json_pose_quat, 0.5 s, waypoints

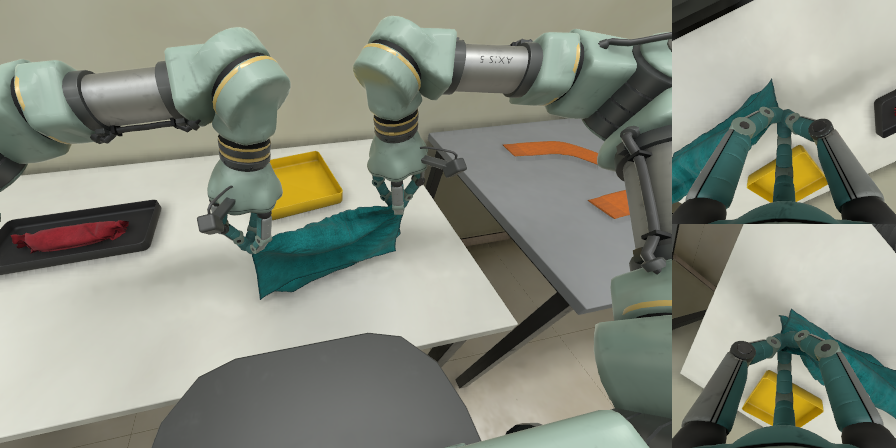R 446 -200 166, 2 -21 -98, -16 96 -21, 0, tips 0 -4 146, 7 3 146, -9 6 148. L 405 70 166, -4 21 -98, -14 97 21, 0, tips 0 3 148, 7 -4 148, -7 -4 149. Base. Head -11 46. Camera 105 -16 499, 68 -13 -72, -19 -98 0
{"right": {"position": [0.446, -0.200, 0.166], "rotation": [0.004, -0.079, 0.991, -0.107], "gripper": 0.000, "thumb": [0.000, -0.004, 0.146], "index": [0.007, 0.003, 0.146], "middle": [-0.009, 0.006, 0.148]}, "left": {"position": [0.405, 0.070, 0.166], "rotation": [0.013, 0.069, -0.992, -0.105], "gripper": 0.000, "thumb": [0.000, 0.003, 0.148], "index": [0.007, -0.004, 0.148], "middle": [-0.007, -0.004, 0.149]}, "base": [0.000, 0.000, 0.000], "head": [-0.190, 0.804]}

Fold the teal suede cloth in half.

{"right": {"position": [0.353, -0.215, 0.180], "rotation": [0.005, -0.079, 0.991, -0.105], "gripper": 0.029, "thumb": [0.000, 0.019, 0.130], "index": [-0.020, -0.012, 0.123], "middle": [0.022, -0.012, 0.122]}, "left": {"position": [0.312, 0.055, 0.180], "rotation": [0.008, 0.070, -0.992, -0.104], "gripper": 0.038, "thumb": [0.000, -0.023, 0.129], "index": [-0.025, 0.015, 0.120], "middle": [0.025, 0.015, 0.120]}}
